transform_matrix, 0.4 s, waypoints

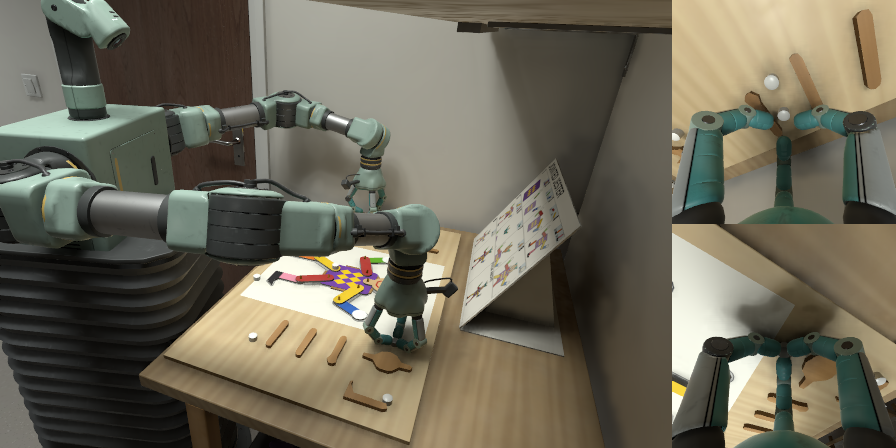R 623 -123 13, 0 0 -100, -28 -96 0, 10, tips 0 -13 132, 11 6 132, -12 7 132. L 556 392 37, 0 0 -100, -96 27 0, 26, tips 0 21 132, 18 -11 132, -18 -11 132. Base. Camera 547 -733 547, -7 90 -44, 100 9 4
right matrix: 0.961 -0.276 -0.003 0.623 -0.276 -0.961 0.000 -0.123 -0.003 0.000 -1.000 0.013; gripper: 0.010; thumb: 0.000 -0.013 0.132; index: 0.011 0.006 0.132; middle: -0.012 0.007 0.132
left matrix: -0.275 -0.962 0.002 0.556 -0.962 0.275 -0.003 0.392 0.002 -0.003 -1.000 0.037; gripper: 0.026; thumb: 0.000 0.021 0.132; index: 0.018 -0.011 0.132; middle: -0.018 -0.011 0.132
base: 0.000 0.000 0.000

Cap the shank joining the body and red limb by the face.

right matrix: 0.961 -0.276 -0.003 0.619 -0.276 -0.961 0.001 -0.116 -0.003 0.000 -1.000 0.031; gripper: 0.000; thumb: 0.000 0.003 0.119; index: -0.010 -0.006 0.112; middle: 0.009 -0.005 0.112
left matrix: -0.276 -0.961 0.002 0.556 -0.961 0.276 -0.003 0.392 0.002 -0.003 -1.000 0.037; thumb: 0.000 0.020 0.132; middle: -0.018 -0.010 0.132
